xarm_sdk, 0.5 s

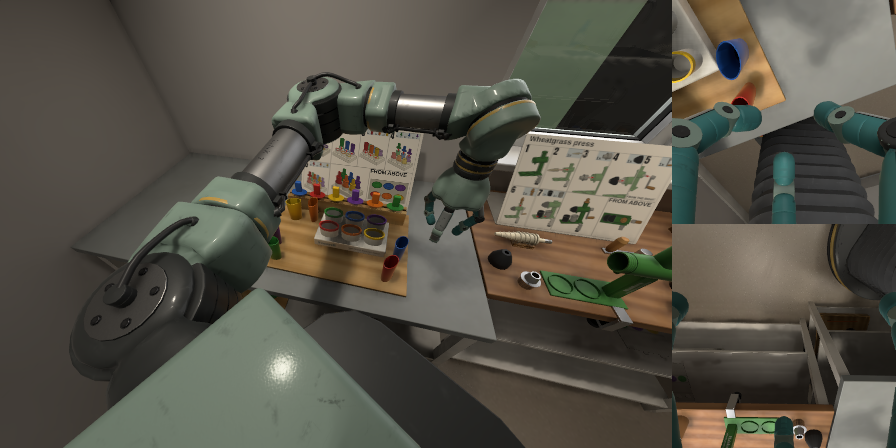R 318 -412 257, 0 0 -100, 0 100 0, 142, tips 0 -82 147, 71 41 147, -71 41 147. L 480 94 222, 0 0 -100, 56 -83 0, 43, tips 0 34 146, 24 -14 145, -24 -14 145. Base. Head 41 47. Camera 85 51 591, 51 45 -74, 66 -75 0
right.set_servo_cartesian([318.3, -411.6, 256.8, 179.8, -0.1, -180.0])
right.set_gripper_position(850)
right.move_thumb(0.0, -81.8, 146.7)
right.move_index(70.7, 40.8, 146.7)
right.move_middle(-70.7, 40.8, 146.7)
left.set_servo_cartesian([480.3, 94.1, 221.9, -179.9, 0.1, 34.1])
left.set_gripper_position(259)
left.move_thumb(0.0, 33.6, 146.1)
left.move_index(23.8, -13.7, 145.4)
left.move_middle(-24.1, -13.8, 145.4)
base.move(0.0, 0.0, 0.0)
head.move(41.3, 47.2)

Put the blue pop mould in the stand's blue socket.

right.set_servo_cartesian([318.2, -411.7, 256.9, 179.8, -0.1, -180.0])
left.set_servo_cartesian([490.7, 125.6, 195.3, -179.7, 0.1, 46.8])
left.set_gripper_position(287)
left.move_thumb(0.0, 32.0, 146.6)
left.move_index(27.9, -15.7, 147.0)
left.move_middle(-28.2, -15.8, 147.0)
base.move(-0.1, 0.0, 0.0)
